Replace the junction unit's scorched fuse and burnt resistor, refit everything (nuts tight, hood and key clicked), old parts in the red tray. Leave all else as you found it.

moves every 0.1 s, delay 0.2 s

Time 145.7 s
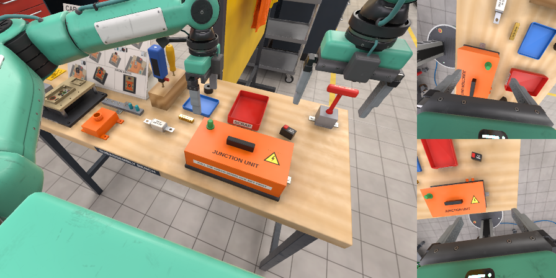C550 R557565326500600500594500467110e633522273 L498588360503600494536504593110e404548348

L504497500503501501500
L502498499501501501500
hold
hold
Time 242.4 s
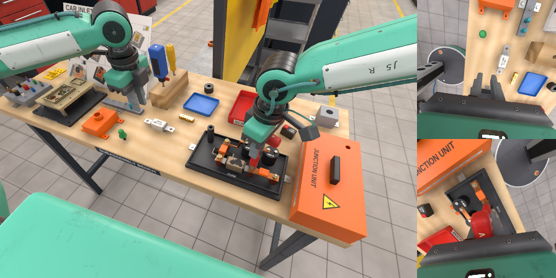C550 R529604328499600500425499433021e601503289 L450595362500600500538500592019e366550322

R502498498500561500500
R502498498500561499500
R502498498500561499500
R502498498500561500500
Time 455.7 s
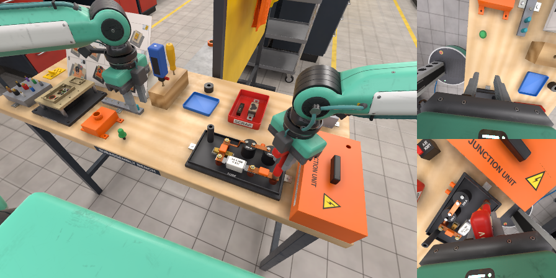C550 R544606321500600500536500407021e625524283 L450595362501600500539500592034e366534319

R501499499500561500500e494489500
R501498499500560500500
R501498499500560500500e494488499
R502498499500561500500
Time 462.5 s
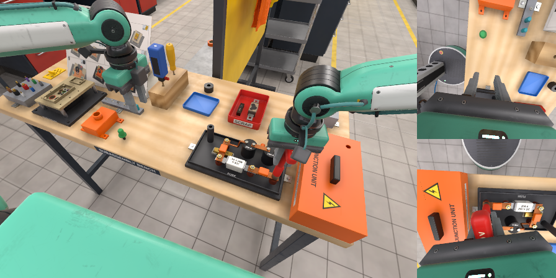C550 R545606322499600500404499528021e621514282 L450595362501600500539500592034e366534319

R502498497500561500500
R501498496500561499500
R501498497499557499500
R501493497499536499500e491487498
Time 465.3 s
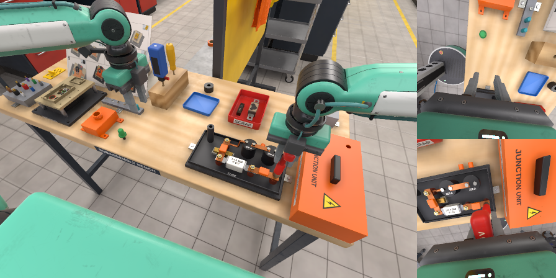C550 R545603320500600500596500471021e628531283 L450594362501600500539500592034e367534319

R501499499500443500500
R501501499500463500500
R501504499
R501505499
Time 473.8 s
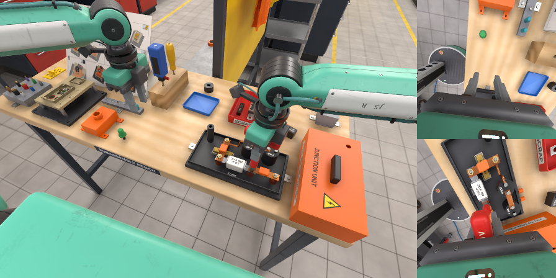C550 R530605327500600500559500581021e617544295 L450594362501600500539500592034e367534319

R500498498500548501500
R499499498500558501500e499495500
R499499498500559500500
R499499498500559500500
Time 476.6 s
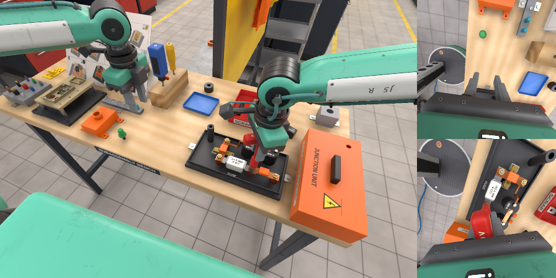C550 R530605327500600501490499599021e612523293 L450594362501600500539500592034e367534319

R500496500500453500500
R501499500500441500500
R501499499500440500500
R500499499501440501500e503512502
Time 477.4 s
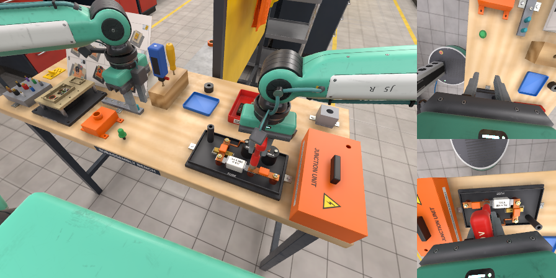C550 R530603328500600500402500517021e615529294 L450594362501600500539500592034e367534319

R500499498500440500500e503509501
R500499498500440500500
R500499498500439500500
R500499498500439500500
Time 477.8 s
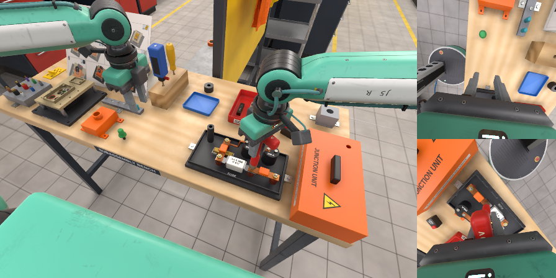C550 R529603328500600500424500435021e615533294 L450594362501600500539500592034e367534319

R501498498500439501500e502507500
R501499498500439500500
R501499497500439500500
R501499497500439500500
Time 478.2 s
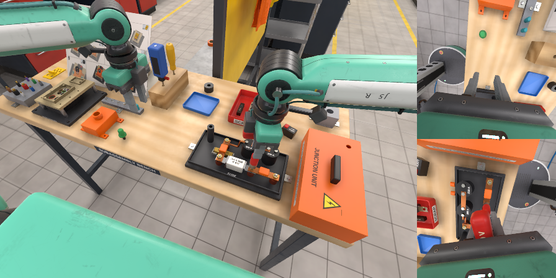C550 R529602327500600500503500400021e616537295 L450594362501600500539500592034e367534319

R501498498500440500500
R501499498500440500500e500506501
R501499498500439500500
R501499499500439500500
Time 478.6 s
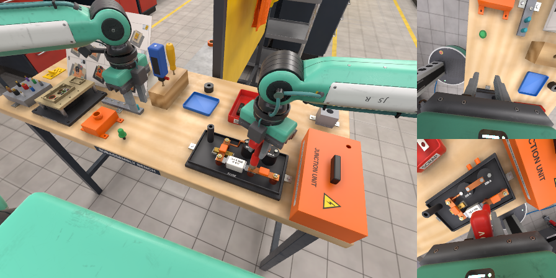C550 R530603327500600500579500439021e617541295 L450594362501600500539500592034e367534319

R502499499500439500500
R502499499500439500500
R501499499500443500500e501503500
R501501498500464499500
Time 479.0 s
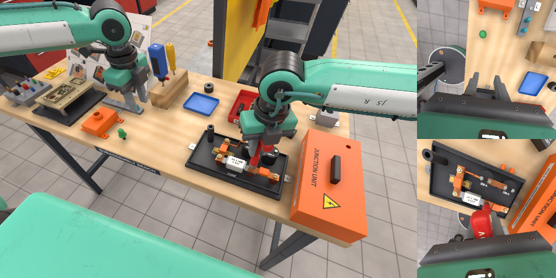C550 R530603327499600500597501524021e618544295 L450595362501600500539500592034e367534319

R500503498500486499500
R500505498
R501506499
hold
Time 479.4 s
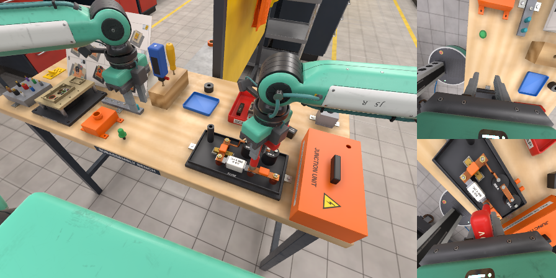C550 R530604327500600500578500563021e617545295 L450594362501600500539500592034e367534319

R500501498500500501500
hold
hold
R500499499500525500500
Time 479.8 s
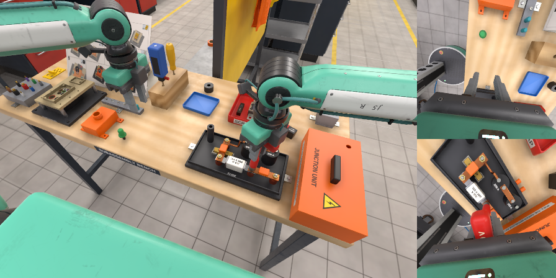C550 R530605327500600500578500563021e617545295 L450594362501600500539500592034e367534319

R500499499500549501500
R500499498500560501500
R500499498500561500500e499495500
R499499499500561500500
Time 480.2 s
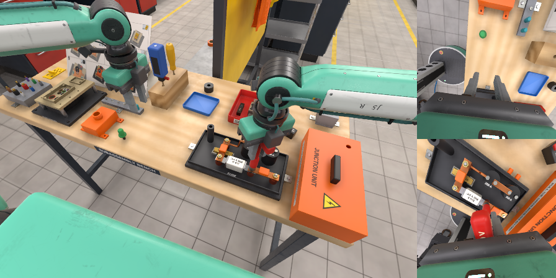C550 R530606327500600500599500511021e617545295 L450594362501600500539500592034e367534319

R499499499500560500500
R500498499500561500500
R500498499501561501500e498494500
R500499499501561501500
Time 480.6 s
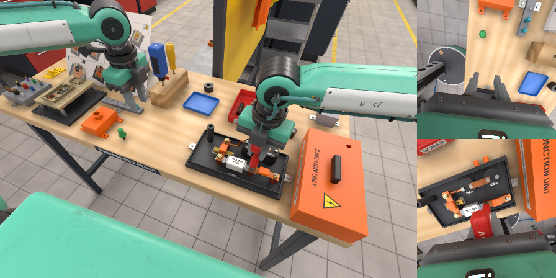C550 R530605327500600500579500439021e617543296 L450594362501600500539500592034e367534319

R500499499500561500500
R500499500500561500500e499494500
R501499500500561500500
R501498499500561500500
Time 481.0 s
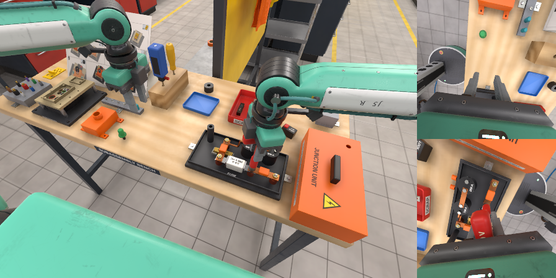C550 R529606327500600500501500400021e616541295 L450594362501600500539500592034e367534319

R501498499501561500500e500494499
R501499499501560500500
R501499499500560500500e499491499
R501499499500561500500
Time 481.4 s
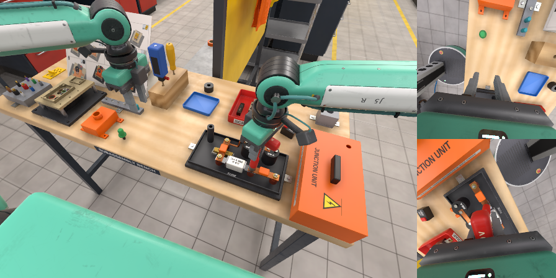C550 R530606328500600500423500436021e616538295 L450594362501600500539500592034e367534319

R501499499500561500500
R501499498500561500500
R502499498500561500500e498491499
R501499498500561500500
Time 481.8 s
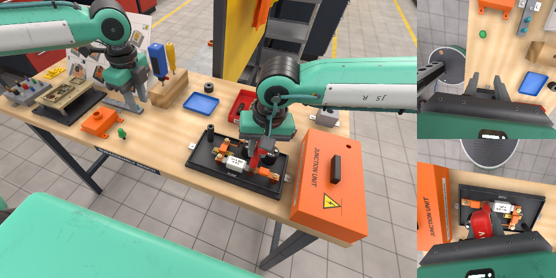C550 R530606328500600500402500519021e615535295 L450594362501600500539500592034e367534319

R501498498500561500500
R501498498500560500500
R501497498500556500500
R501493498500536500500e497489498
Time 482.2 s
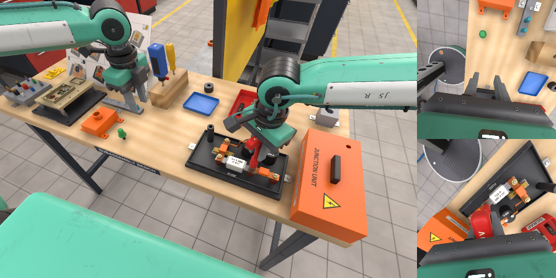C550 R530606327500600500453500588021e615531294 L450594362501600500539500592034e367534319

R500489498500510500500e498491498
R500491499500478500500
R501495499500453500500
R501499500500442500500
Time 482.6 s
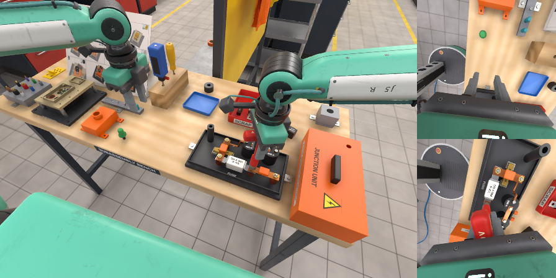C550 R530603327500600500488500599021e614527293 L450594362501600500539500592034e367534319

R501499500501440500500
R500499499501440500500
R499499498500439500500e501509502
R499499499500439500500
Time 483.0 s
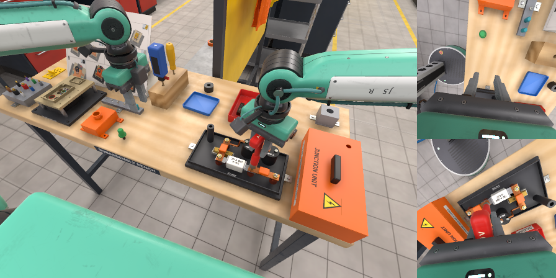C550 R530603328500600500419500558021e615531294 L450594362501600500539500592034e367534319

R499498499500439500500
R500499498500440500500
R500499498500440501500e501508501
R500499498500439501500
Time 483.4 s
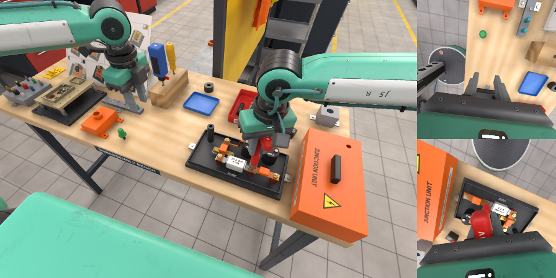C550 R530603328500600500404500473021e616535295 L450594362501600500539500592034e367534319

R500499498500439500500
R500499498500439500500
R500498498500439500500
R501499497500439500500e500506501
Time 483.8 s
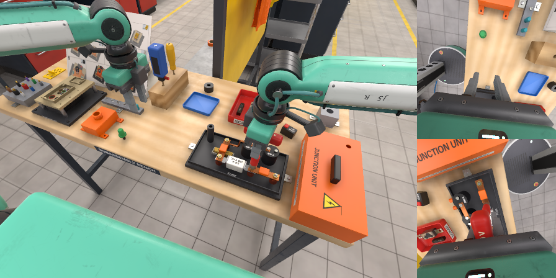C550 R529603327500600500460500408021e616539295 L450594362501600500539500592034e367534319

R501499497500439500500
R501498498500439500500
R501499498500440500500
R501499498500440500500
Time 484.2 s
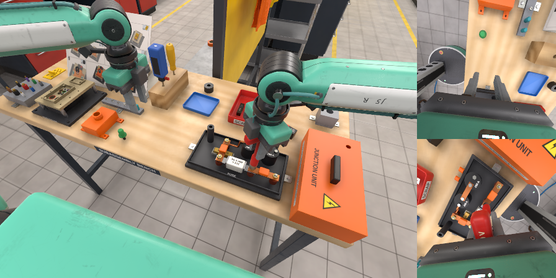C550 R529603327500600500546500411021e617542295 L450595362501600500539500592034e367534319

R501499498500439500500e501505500
R501498499500439500500
R502499499500439500500
R502499499500439500500
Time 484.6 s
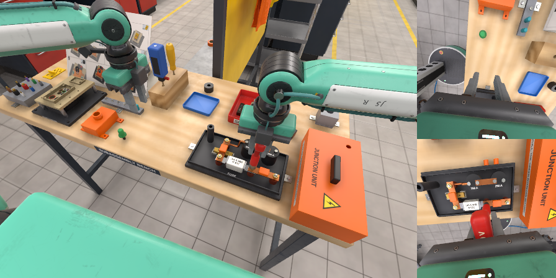C550 R530603327500600500598500480021e617544295 L450594362501600500539500592034e367534319

R502500499500443500500e501504500
R501501499500464500500
R500503499500486500500
R500505498
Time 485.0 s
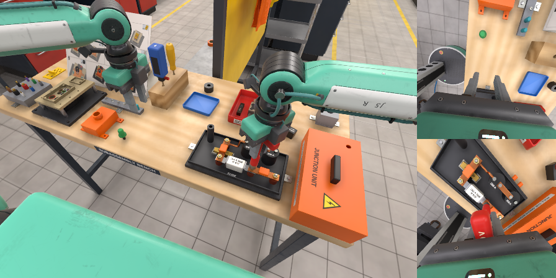C550 R530604327500600500579500561021e618547295 L450595362501600500539500592034e367534319

R500505498
R501503498
hold
hold
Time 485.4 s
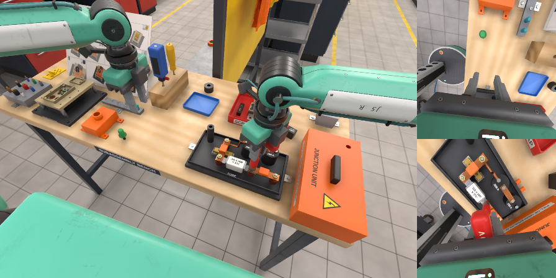C550 R530606327500600500578500563021e618548295 L450595362501600500539500592034e367534319

hold
R500499498501524500500
R500499498501549500500
R499499498500560500500e498496501
R499499499500561501500
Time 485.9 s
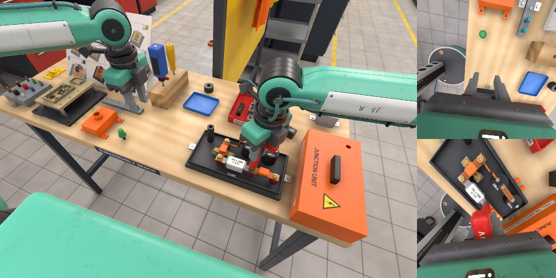C550 R530606327500600500590500543021e618548295 L450595362501600500539500592034e367534319

R499499499500561501500
R499499499500560501500
R500499499500560500500e497495501
R500499499500561500500
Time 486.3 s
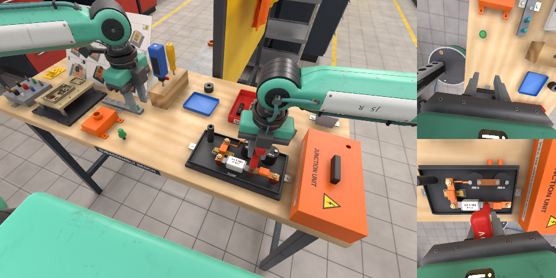C550 R530606327500600500594500467021e617546296 L450594362501600500539500592034e367534319

R500499499500561501500
R500499499501561501500
R500499499500561500500e500495500
R500499500500561500500
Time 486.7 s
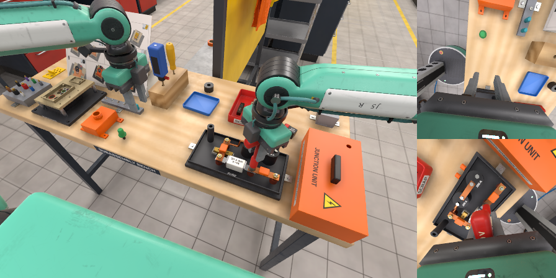C550 R530606327500600500535500406021e617544295 L450594362501600500539500592034e367534319

R501499500500561500500
R501499499500561500500e498494500
R501499499500561501500
R501499499501561500500
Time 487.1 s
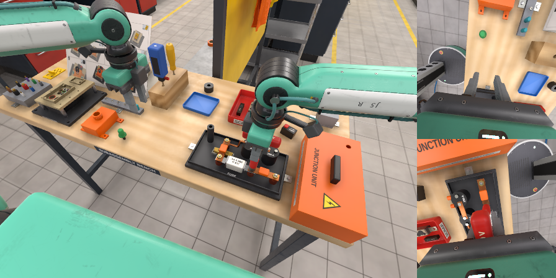C550 R529606328500600500449500414021e616543296 L450594362501600500539500592034e367534319

R501498499501561500500
R501498499500561500500e500492499
R502499499500561500500
R501499498500560500500
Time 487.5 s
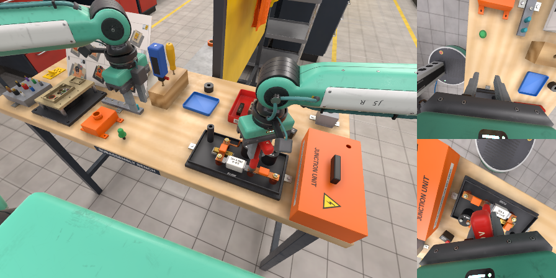C550 R530606328500600500401500486021e616540295 L450594362501600500539500592034e367534319

R501499498500560500500
R501499498500561500500
R501499498500561500500e499492499
R501498497500557500500
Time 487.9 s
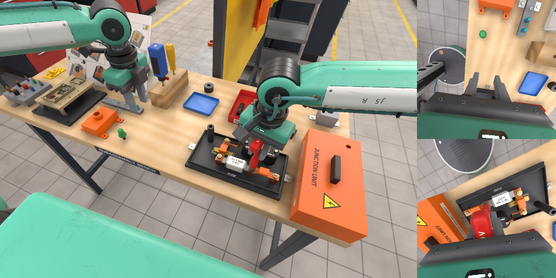C550 R530606328500600500426500568021e616537295 L450594362501600500539500592034e367534319

R501493498500536500500
R501488498500510500500
R500490499500478500500
R500496499500453500500
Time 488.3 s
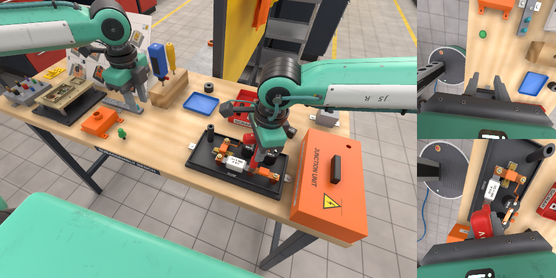C550 R530605327500600500492500600021e616533294 L450594362501600500539500592034e367534319

R500499500500441500500
R501499500500440500500e501507501
R500499499500440501500
R499498499500440501500
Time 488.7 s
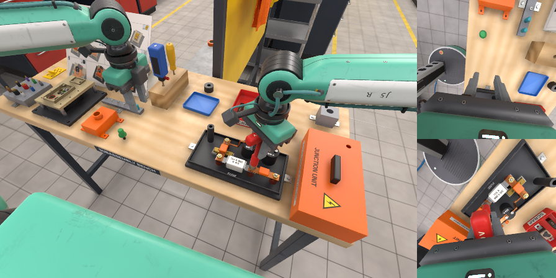C550 R530603327500600500441500581021e616535294 L450594362501600500539500592034e367534319

R499499499501439500500
R500499499501439500500
R500499498500439500500e501507501
R500499498500440500500
